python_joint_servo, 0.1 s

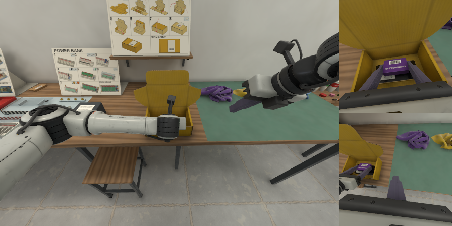R joints 113 68 -95 126 -95 74 62, 471 -239 181, 50 16 -85, 2 -99 -17, 0. L joints 77 15 -93 106 -150 90 94, 544 7 35, 72 1 -69, 2 -100 0, 84. Torso joints 301. Base. Head 0 43. Camera 152 0 456, 73 0 -68, 0 -100 0
right.servo_j([1.969, 1.194, -1.666, 2.201, -1.650, 1.294, 1.076])
right.gripper.move(0.000)
left.servo_j([1.339, 0.266, -1.628, 1.846, -2.623, 1.565, 1.635])
left.gripper.move(0.084)
torso.move(0.301)
base.move(0.000, 0.000, 0.000)
head.move(0.000, 0.749)

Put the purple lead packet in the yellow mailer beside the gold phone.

right.servo_j([1.969, 1.193, -1.666, 2.198, -1.649, 1.294, 1.074])
left.servo_j([1.333, 0.260, -1.626, 1.826, -2.607, 1.560, 1.631])
left.gripper.move(0.097)
